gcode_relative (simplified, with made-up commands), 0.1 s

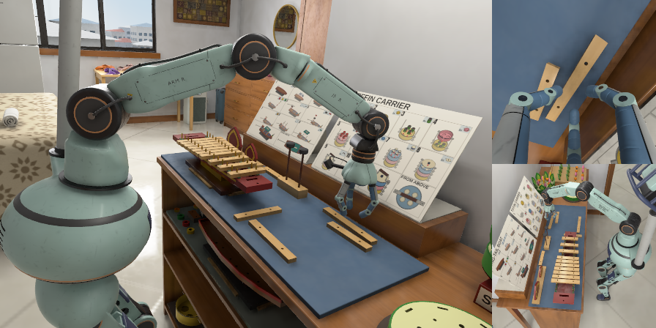R 585 -270 65, -1 0 -100, 100 -6 -1, 42, tips 0 -29 147, 25 14 147, -25 15 147. Base. Camera -144 -860 501, 49 80 -34, 86 -50 7

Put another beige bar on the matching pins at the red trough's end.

G91 G1 X0.1 Y0.0 Z-2.5 A0.0 B0.0 C0.0 S41.7
